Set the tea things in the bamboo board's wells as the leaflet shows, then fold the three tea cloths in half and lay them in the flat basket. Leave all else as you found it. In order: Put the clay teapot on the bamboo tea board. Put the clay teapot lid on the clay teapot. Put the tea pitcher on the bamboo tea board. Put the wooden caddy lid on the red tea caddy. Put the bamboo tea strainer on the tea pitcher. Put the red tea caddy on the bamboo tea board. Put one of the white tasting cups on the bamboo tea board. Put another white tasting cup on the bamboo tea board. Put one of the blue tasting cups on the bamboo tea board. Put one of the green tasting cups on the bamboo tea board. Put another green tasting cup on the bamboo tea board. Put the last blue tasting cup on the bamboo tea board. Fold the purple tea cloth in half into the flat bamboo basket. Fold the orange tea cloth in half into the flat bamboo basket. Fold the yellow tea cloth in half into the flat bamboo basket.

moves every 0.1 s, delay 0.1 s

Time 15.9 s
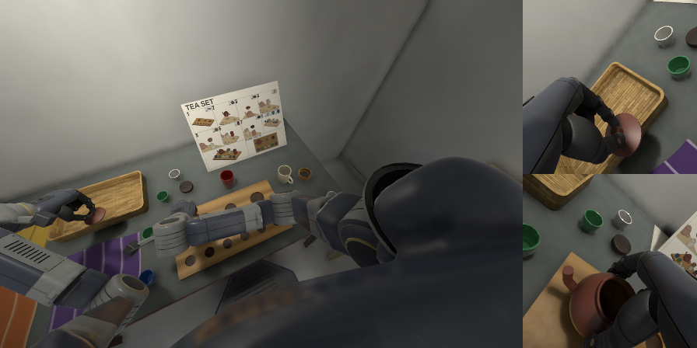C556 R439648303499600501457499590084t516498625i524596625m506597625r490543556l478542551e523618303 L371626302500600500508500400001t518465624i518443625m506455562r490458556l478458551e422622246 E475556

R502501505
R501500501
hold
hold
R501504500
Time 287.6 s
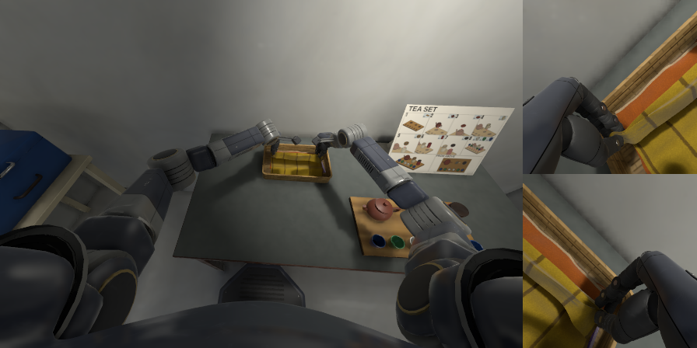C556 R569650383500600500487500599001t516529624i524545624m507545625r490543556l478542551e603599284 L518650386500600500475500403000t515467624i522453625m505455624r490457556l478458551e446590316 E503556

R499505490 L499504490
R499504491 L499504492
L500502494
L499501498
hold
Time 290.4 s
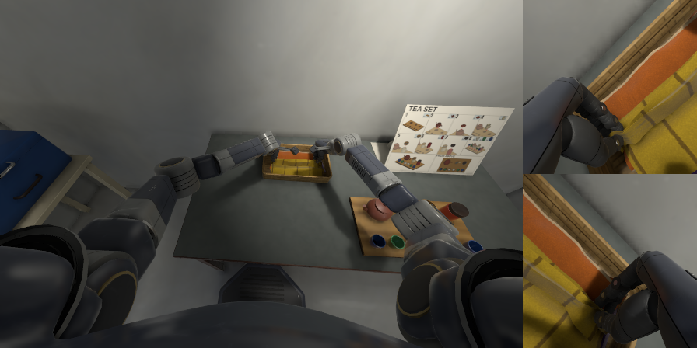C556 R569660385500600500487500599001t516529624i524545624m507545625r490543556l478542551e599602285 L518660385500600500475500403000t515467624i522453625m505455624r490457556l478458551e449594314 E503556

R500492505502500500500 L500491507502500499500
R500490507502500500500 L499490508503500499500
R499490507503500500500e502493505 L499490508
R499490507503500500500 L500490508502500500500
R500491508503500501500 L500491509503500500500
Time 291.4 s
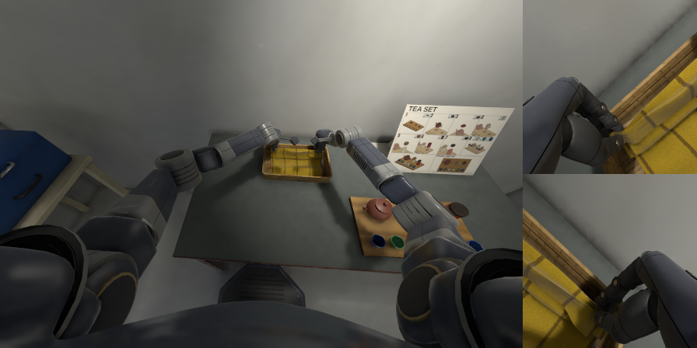C556 R570653395499599511487489599001t516529624i524545624m507545625r490543556l478542551e598598290 L519653397503599510476510404000t515467624i522453625m505455624r490457556l478458551e451590316 E503556

R500504509503500500500 L500504509
R500505507502500500500 L500505506502500499500
R500506504 L500506504
R500506501501500500500 L500507502
R500505500 L500506500
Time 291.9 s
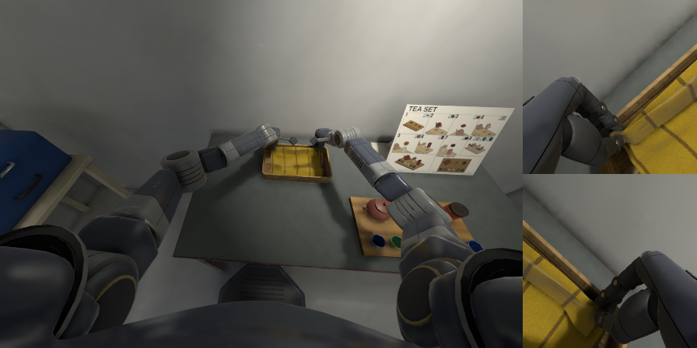C556 R570655399498599514487486598001t516529624i524545624m507545625r490543556l478542551e596599291 L519656401504599513476514404000t515467624i522453625m505455624r490457556l478458551e455590316 E503556

hold
R499501499 L499501499
hold
hold
R500498495 L499498496
R499496491 L499496492
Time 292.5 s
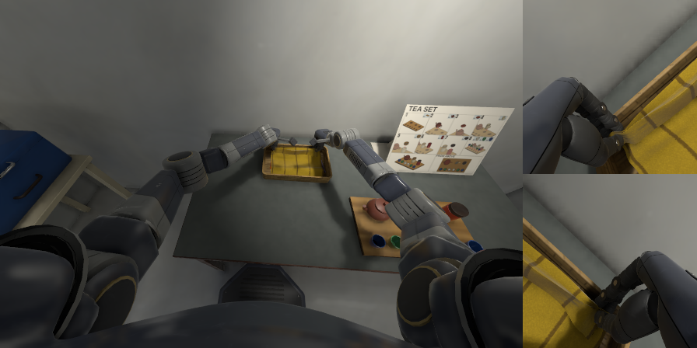C556 R570656398498599514487486598001t516529624i524545624m507545625r490543556l478542551e596599291 L519656400504599513476514404000t515467624i522453625m505455624r490457556l478458551e454591315 E503556

R499496489 L499496490
R499497489 L499496489
R499499488 L499498489
R499500488 L499500489
R499502488 L499501489
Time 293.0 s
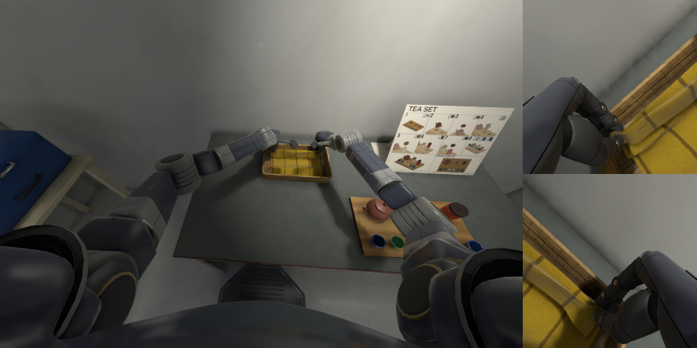C556 R569654393498599514487486598001t516529624i524545624m507545625r490543556l478542551e599602286 L519654395504599514476514404000t515467624i522453625m505455624r490457556l478458551e449592315 E503556

R499503488 L499501488
R499503489 L499502488
R499504491e503502494 L499503489e494501499
R499505492e503501495 L499504491
R499506492 L499504492
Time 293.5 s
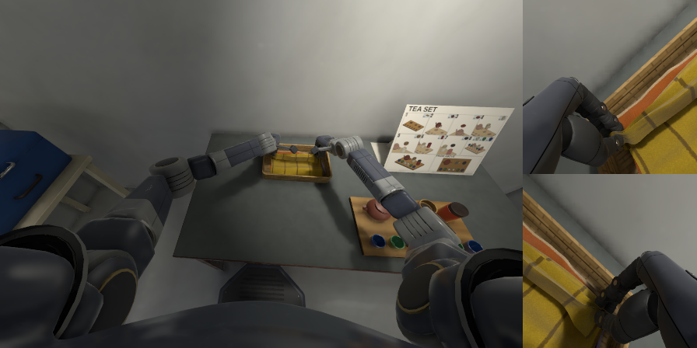C556 R569656387498599514487486598001t516529624i524545624m507545625r490543556l478542551e600604281 L518656390504599514476514404000t515467624i522453625m505455624r490457556l478458551e445594314 E503556

R499506492 L500505491
R500505493 L499506492
R500504496 L499506493
L499505494
L499503496
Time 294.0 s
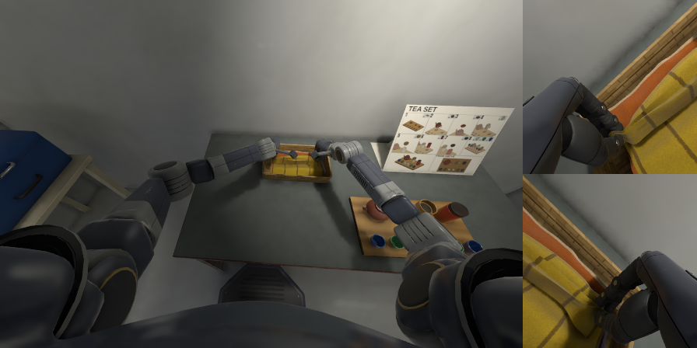C556 R569658385498599514487486598001t516529624i524545624m507545625r490543556l478542551e600606279 L518658386504599514476514404000t515467624i522453625m505455624r490457556l478458551e444596312 E503556

hold
hold
R500504499498500500500 L501504500498500501500
R500507500496500500500 L501508500496500501500
R500508500495500500500 L501509500496500501500
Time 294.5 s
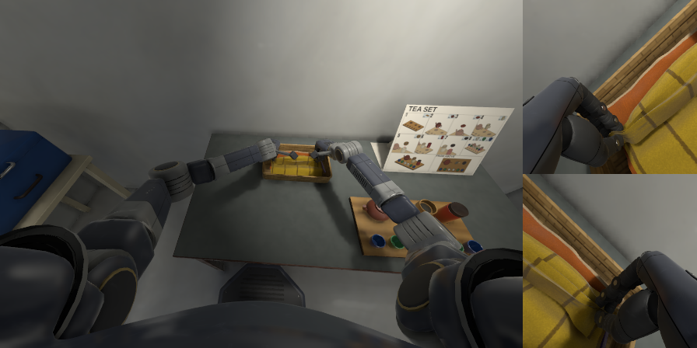C556 R569660385498599511487489599001t516529624i524545624m507545625r490543556l478542551e600605280 L518660386503599511476511404000t515467624i522453625m505455624r490457556l478458551e445596312 E503556

R500508499496500499500 L500508499496500501500
R499505495496500499500t500517495i498497498m498497497r500499502l500499501 L499504495496500501500t501485495i500504498m501503497r500501502l500501501
R499502491496500499500t499511498i500506501m499505499r500498506l501498505 L499502491496500501500t500492499i501496501m501494500r500501504l501501503
R499501489496500499500t499499501i500519502m500518501r500497507l501499506 L499501490496501501500t500505501i501482501m501482501r500503507l501503506
R499501490495500500500t499503501i500512501m500512501r500499507l501498507 L499500491495500501500t499499501i500490500m500488501r500502508l501502507
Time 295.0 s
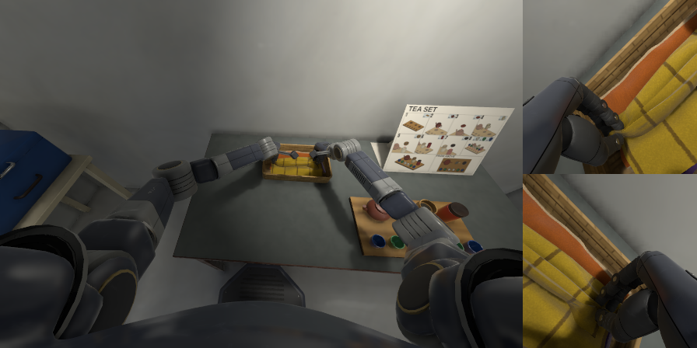C556 R569662382500600503487497599004t516534623i524552625m506552624r490540561l478540555e600604281 L518662383501600503475503403002t516464624i523447626m506448625r490459560l479460554e447596312 E503556

R499500492495500500500t499492501i499518500m500517501 L499500492495500501500t499509501i500482500m500483501
R499500493496500499500t499499500i500504500m500505500r500501503 L500500492496500501500t500502500i500496499m500496500r500500502
R499500493496500499500t500491500i500510500m500510500r500500502l500500501 L500500493497500501500t500510500i500491500m500490500r500500501l500500501
R499500493t500486500i500512500m500513500 L500500493497500501500t500515500i500488500m500487500
R499500495499500500500
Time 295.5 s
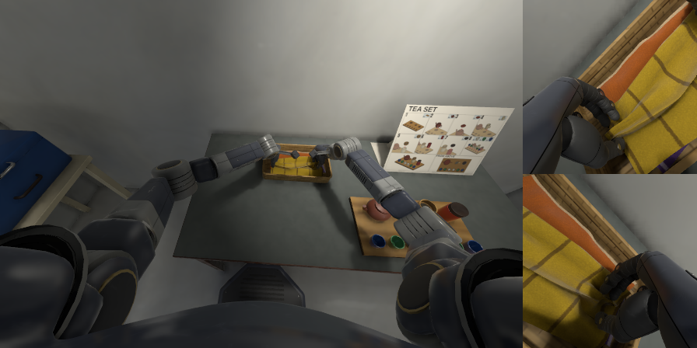C556 R569662378501600496487505599033t515524625i524571626m506571625r490540566l479539559e600604282 L518662379499600495475495403032t515476625i524429626m506429625r490460566l479461559e447596313 E503556

L500500497
hold
R500500499 L499501499
hold
hold
R500495500501500500500 L499501497502500499500t500495500i500505500m500504500
